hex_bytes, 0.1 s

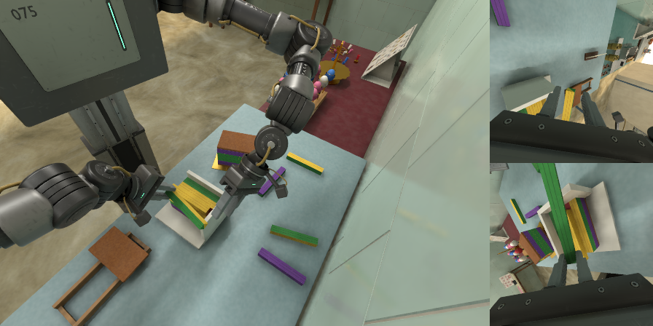R -181 569 333, 43 80 41, -55 59 -58, 18. L -24 531 259, -50 72 -48, -56 -69 -47, 40. Base. Camera 741, 4 79 61, 100 -5 0

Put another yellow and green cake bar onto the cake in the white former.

74382083469C7CB790DBA79B6FC7BA8E57CD9989CB800800800
